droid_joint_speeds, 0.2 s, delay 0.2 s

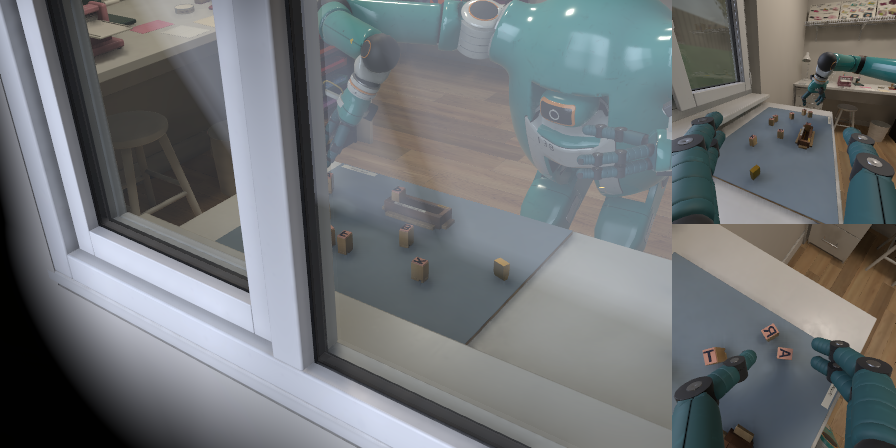R joints 102 86 -62 121 74 -106 -158, 497 -355 861, 20 -43 -88, -83 -56 8, 60, tips 0 -39 146, 12 38 147, -12 38 147. L joints 38 62 14 122 -57 50 -133, 481 168 989, 33 -94 -7, -95 -32 -2, 126, tips 0 75 145, 12 -74 147, -12 -74 147. Torso joints 329. Camera 1596 551 1521, -67 -55 -50, -61 79 -5

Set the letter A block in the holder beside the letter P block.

[0.04, 0.00, -0.09, 0.03, -0.03, 0.01, -0.01, 0.52, 0.000, 0.000, 0.000, 0.000, 0.000, 0.000, 0.000, 0.000, 0.000, 0.00, 0.00, 0.00, 0.00, 0.00, 0.00, 0.00, 0.00, 0.000, 0.000, 0.000, 0.000, 0.000, 0.000, 0.000, 0.000, 0.000, 0.001]
